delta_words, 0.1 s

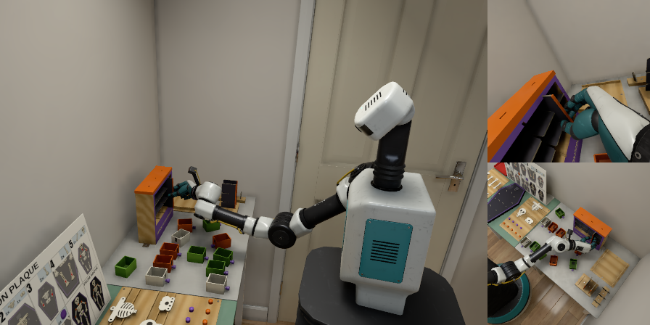R -257 693 1281, -88 47 10, 12 0 99, 8, tips 15 35 124, 24 58 126, 7 59 125, -10 40 67, -21 38 59. Base. Camera 831, 2 39 92, 100 -5 0

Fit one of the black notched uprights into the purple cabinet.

R right 0 close 7t500504500i500494500m500495500r500500500l501500500 B500500500
